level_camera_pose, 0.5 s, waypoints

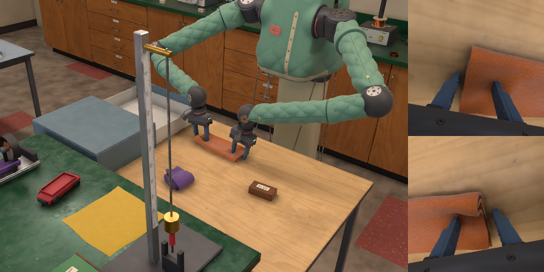R 7 1047 1758, 11 99 -10, -77 15 62, 52. L 173 1047 1622, -12 99 10, -77 -15 62, 52. Base. Camera 1065, 1 51 86, 100 -2 0
R502762690511599490423515562052 L543762655488599510423485562052 B500500500

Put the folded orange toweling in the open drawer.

R504762688511599490423515562018 L541763657488599510423485563019 B500500499
